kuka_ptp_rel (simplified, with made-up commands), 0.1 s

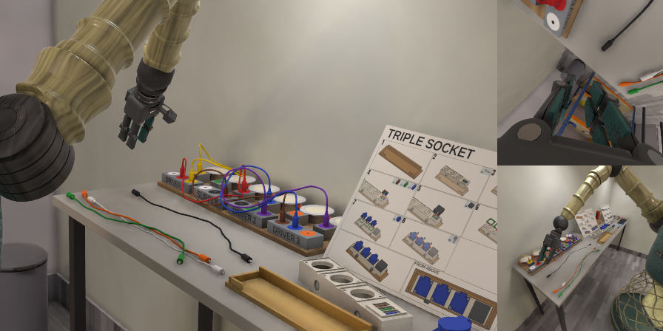R joints 132 12 28 96 -13 -12 120, 875 21 998, 42 47 -78, -90 32 -29, 28. Torso joints 601. Camera -924 -935 1422, 91 33 -24, 35 -94 4

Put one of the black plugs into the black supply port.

PTP_REL {A1 -2.52, A2 2.43, A3 1.76, A4 0.88, A5 0.57, A6 3.14, A7 -0.49}
